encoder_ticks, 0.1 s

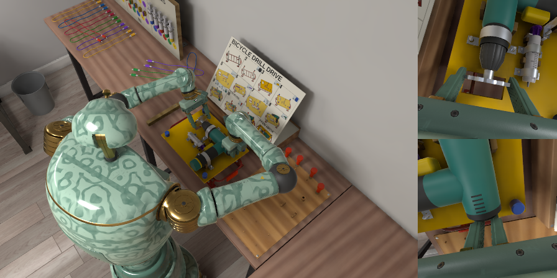R joints 95 43 -101 105 115 -95 20, 461 -200 103, 0 0 -100, 94 -34 0, 12. L joints 67 11 -55 65 115 -108 -32, 532 6 101, -18 -49 -86, -94 34 0, 70. Torso joints 363. Base. Camera -256 -516 1349, 48 29 -83, 52 -85 0
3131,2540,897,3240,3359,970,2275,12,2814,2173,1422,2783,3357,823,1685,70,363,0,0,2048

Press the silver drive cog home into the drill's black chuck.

3130,2530,898,3234,3358,975,2279,12,2812,2165,1421,2786,3355,831,1688,60,363,0,0,2048
